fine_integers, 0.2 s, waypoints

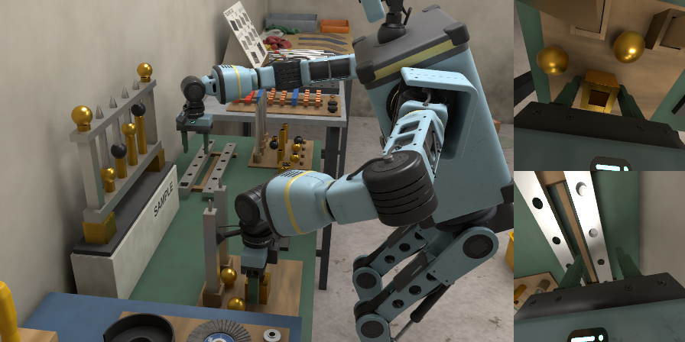R 680 -166 73, 0 -1 -100, 100 1 0, 58. L 385 441 24, 0 0 -100, -5 -100 0, 66. Base. Camera 264 1279 718, 13 -89 -44, -99 -15 0
68018,-16553,7291,22048,22267,-58,5801,38507,44086,2431,-31364,726,3,6558,0,0,0

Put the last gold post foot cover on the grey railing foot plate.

68016,-16552,7285,22049,22268,-60,5801,38503,44088,2507,-31354,723,-107,2558,-2,10,0
